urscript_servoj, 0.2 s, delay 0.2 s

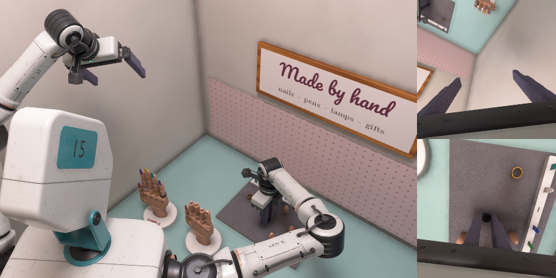R joints 97 70 -109 98 -89 77 -26, 442 -411 824, 0 0 -100, 80 -59 0, 21. L joints 151 2 -101 46 -60 97 -128, 496 15 1379, 56 -10 -82, -5 99 -15, 128. Torso joints 319. Base. Camera -338 -342 1930, 73 11 -68, 9 -99 -6
servoj([1.6856, 1.2251, -1.9061, 1.7053, -1.5614, 1.3397, -0.4619]) # right
rq_move(213) # right
servoj([2.6313, 0.0329, -1.7641, 0.8097, -1.0483, 1.6962, -2.2315]) # left
rq_move(0) # left
set_torso([0.319])
set_base([0.000, 0.000, 0.0000])

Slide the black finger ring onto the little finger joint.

servoj([1.8343, 1.2461, -1.8987, 1.7983, -1.5064, 1.4750, -0.3989]) # right
rq_move(255) # right
servoj([2.6315, 0.0337, -1.7641, 0.8110, -1.0484, 1.6959, -2.2312]) # left
set_base([0.000, 0.000, -0.0002])
